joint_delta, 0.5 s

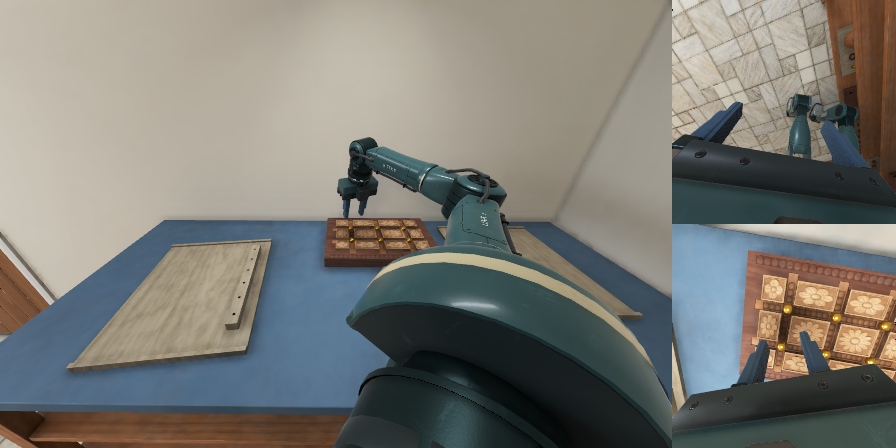R joints 74 88 -66 71 -97 86 18, 395 -672 129, 17 -12 -98, -58 -81 0, 43. L joints 89 77 -74 137 100 -100 61, 300 280 148, 1 1 -100, 0 -100 -1, 110. Torso joints 299. Base. Head -57 30. Camera 78 -76 472, 47 -73 -50, -84 -54 0

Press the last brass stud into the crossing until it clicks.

R499555508604521520553516 L500500500500500500500500 B500500500 E501500
